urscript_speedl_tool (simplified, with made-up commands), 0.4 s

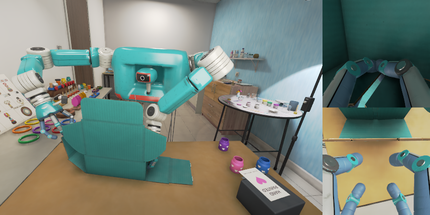R -370 302 519, 47 88 -5, -70 33 -64, 50, tips 0 -32 123, 31 0 123, 0 31 123, -31 0 123. L -32 409 475, -12 88 -46, -64 29 72, 6, tips 0 6 122, 3 0 121, 0 -14 119, -11 0 117. Base. Camera 425, 2 32 95, 100 -6 0

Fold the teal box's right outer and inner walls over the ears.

right: speedl(in_tool([0.074, -0.077, 0.110, 0.00, -0.01, 0.00]), a=5)
right: rq_move(136)
right: set_thumb([0.000, 0.000, 0.000])
right: set_index([0.000, 0.000, 0.000])
right: set_middle([0.000, 0.000, 0.000])
right: set_ring([0.000, 0.000, 0.000])
left: speedl(in_tool([0.000, 0.000, 0.000, 0.00, 0.00, 0.00]), a=5)
left: rq_move(255)
left: set_thumb([0.000, 0.000, 0.000])
left: set_index([0.000, 0.000, 0.000])
left: set_middle([0.000, 0.000, 0.000])
left: set_ring([0.000, 0.000, 0.000])
set_base([0.000, 0.000, 0.000])
